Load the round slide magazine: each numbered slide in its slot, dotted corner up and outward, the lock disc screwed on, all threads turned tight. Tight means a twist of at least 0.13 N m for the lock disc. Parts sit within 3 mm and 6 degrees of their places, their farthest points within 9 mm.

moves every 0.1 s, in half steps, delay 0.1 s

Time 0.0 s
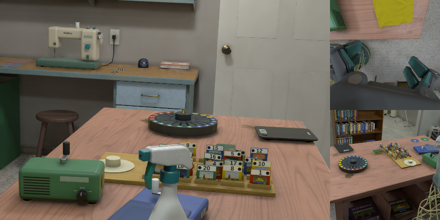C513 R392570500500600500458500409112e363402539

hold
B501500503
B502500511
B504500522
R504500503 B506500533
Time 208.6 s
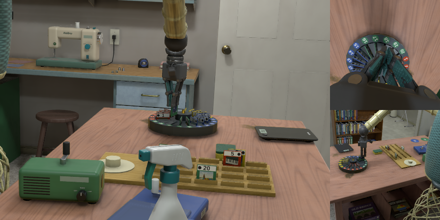C513 R511603732499600500411499545002e493471639

R500500498
hold
hold
R500502500
R500506500
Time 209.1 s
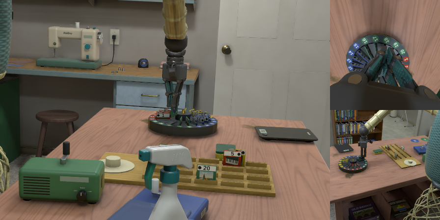C513 R511603732500600500411499545002e493471639

R500510500
R500510498
R500510498
R500510500
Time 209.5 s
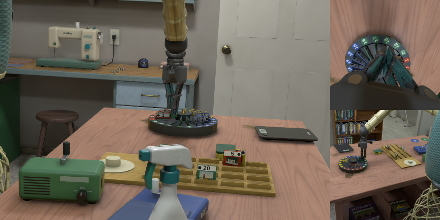C513 R511605732500600500411499545002e493472639

R500510500
R500510500
R500510500
R500510500
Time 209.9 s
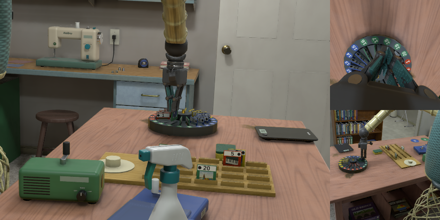C513 R511608731500600500411499545002e493474640

R500510500
R500510500e502510500
R500510500e502510500
R498510500e502510502
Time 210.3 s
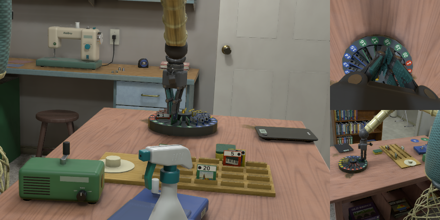C513 R511610731500600500411499545002e494475640

R498510500e501508506
R500510500e500504502
R500510500e501510504
R500510500e501510506
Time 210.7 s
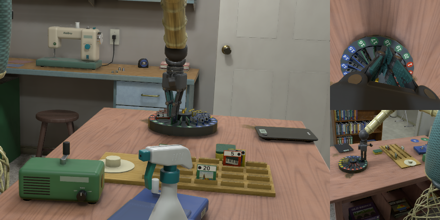C513 R511612731500600500411499545002e494477641

R500508500e501508504
R498510500e500504502
R498510500e500504502
R500510500498500500500e500506502
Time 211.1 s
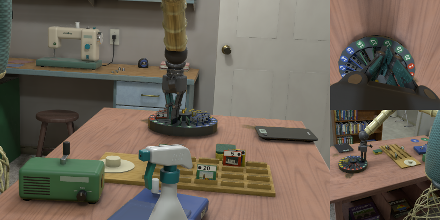C513 R511615731500600501411499545002e494478641

R500510500498500500500e499506504
R498510500e501510506
R498510500
R500508500
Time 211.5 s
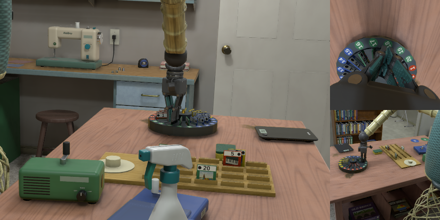C513 R511617731500600500411500545002e494480642

hold
hold
R500500500
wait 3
R500500500500500500510
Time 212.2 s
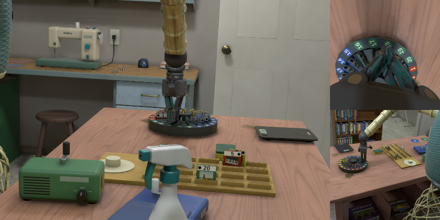C513 R511617731500600500411500545002e494480642

R500500500500500500503
R500496500
R498484500
R499468494
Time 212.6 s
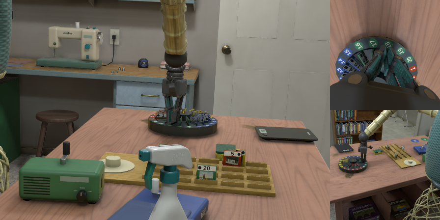C513 R511616731500600500411500545008e494479642

R500450474500504500500
R505444446500512500500
R506452412500522500500e501448419
R508466388500528500500e500454403
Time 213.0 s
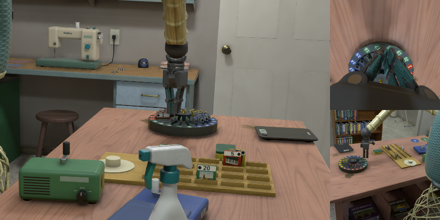C513 R512605720500600500415500553008e494469631

R510480378500530500500e497460398
R511490374500532502500e494468400
R510496376500532502500e491476405
R510498376498532500500e487480405
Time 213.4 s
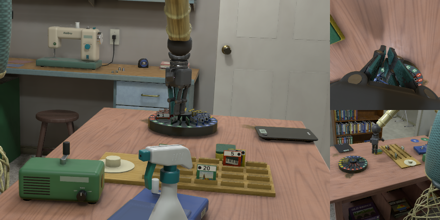C513 R515603693500600501430500571008e492461608

R510498376498532500500
R510498376500532502500
R510500376500532502500e477488405
R511500374498532500500e474492402
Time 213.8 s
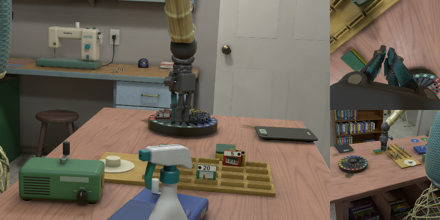C513 R517602665500600501450499586008e488457586

R510500376498532500500e469494404
R510500376498532500500e465496405
R510500376498532500500e461498406
R510500376498532502500e458502408
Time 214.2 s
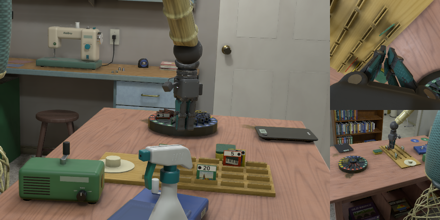C513 R519602637501600500472500596008e480457565

R510500376500532502500e454504409
R510500376500532500500e450506411
R510502378498532500500e449512415
R509502384498530500500e450516421
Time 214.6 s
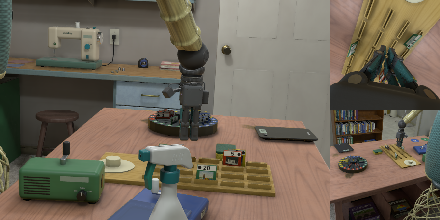C513 R522603610500600501496499600008e469459544

R508504400498526500500e458514438
R506508424498520500500e470512459
R504508452498512500500e484510477
R504506476498506500500e493502491
